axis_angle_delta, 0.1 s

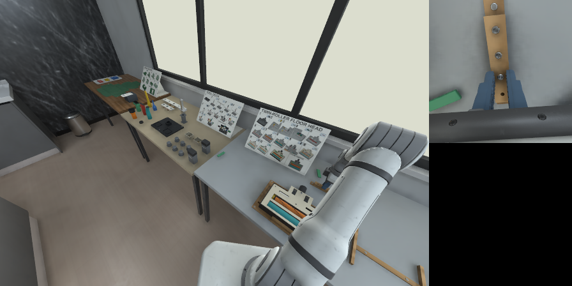R 515 -395 33, 0 0 -100, -82 58 0, 15. Base. Camera 7 160 735, 74 9 -66, 12 -99 0

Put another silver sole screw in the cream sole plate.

position: 0.0 0.0 0.0; gripper: 1.1
base: 0.0 0.0 0.0
